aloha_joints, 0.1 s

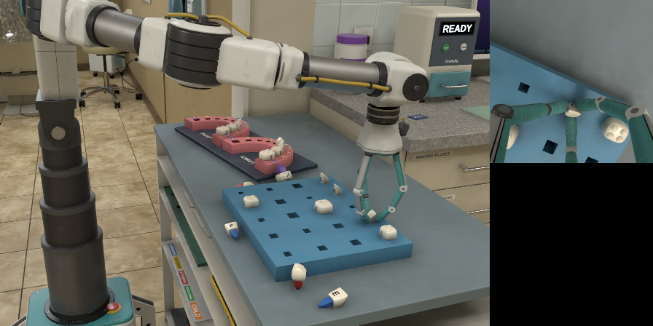R joints 81 60 -87 55 -91 82 -91, 603 -525 45, 0 0 -100, -8 -100 0, 11, tips 0 -11 199, 11 6 199, -11 6 199. Torso joints 361. Base. Camera 66 -1328 527, 29 88 -37, 95 -31 2
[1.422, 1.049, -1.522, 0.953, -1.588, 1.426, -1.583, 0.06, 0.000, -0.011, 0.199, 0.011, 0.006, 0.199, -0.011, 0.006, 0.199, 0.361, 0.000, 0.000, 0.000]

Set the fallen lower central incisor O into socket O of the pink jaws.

[1.452, 1.059, -1.518, 0.971, -1.594, 1.459, -1.575, 0.00, 0.000, 0.002, 0.195, -0.005, -0.003, 0.193, 0.005, -0.003, 0.192, 0.361, 0.000, 0.000, 0.000]
